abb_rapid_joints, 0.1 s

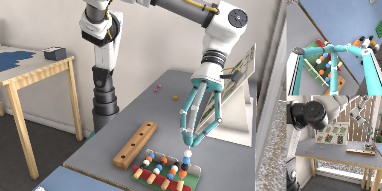R joints -18 127 3 86 -93 85 -3, 460 -680 948, -22 -63 -74, -94 -6 33, 0, tips 0 -7 199, 5 3 199, -5 3 199. Torso joints 237. Base. Camera 420 -1143 1283, -15 89 -43, 99 16 0
MoveAbsJ [-18.0,127.0,3.4,85.7,-92.5,85.5,-2.7], vmax, fine, tool0;
g_MoveTo 0.0;
Set_thumb [0.0,-6.9,199.1];
Set_index [5.2,3.3,199.2];
Set_middle [-5.5,2.8,199.0];
Set_torso [237.3];
Set_base [0.0,0.0,0.0];

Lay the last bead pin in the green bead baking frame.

MoveAbsJ [-19.8,126.7,3.6,86.1,-92.9,84.3,-1.1], vmax, fine, tool0;
g_MoveTo 0.1;
Set_thumb [0.0,-4.5,198.3];
Set_index [2.2,1.3,198.2];
Set_middle [-2.4,1.5,198.4];
Set_base [-0.1,0.0,0.0];
